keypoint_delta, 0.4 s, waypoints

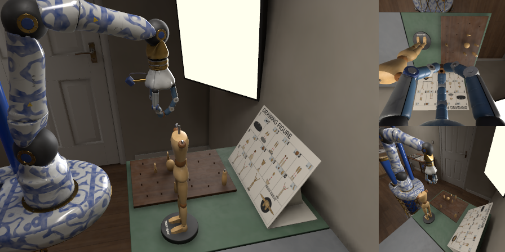R -96 437 875, 1 100 1, 30 -1 95, 10, tips 0 -13 145, 11 6 145, -12 7 145. Base. Camera 828, -1 49 87, 100 2 0

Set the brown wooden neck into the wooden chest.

R547426392501500507495501489t500509495i488493493m513492492 B500500500
